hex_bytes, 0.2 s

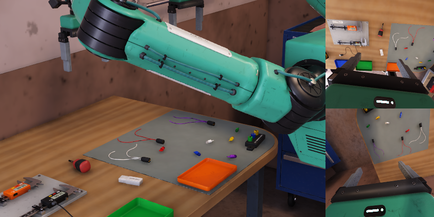R 66 340 1693, 0 100 0, -69 0 -72, 110. L -200 340 1325, 0 100 0, 69 0 72, 110. Camera 657, -1 33 94, 100 3 0

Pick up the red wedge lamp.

8047FA7FE8008008001BF7FC8068038008008001BF
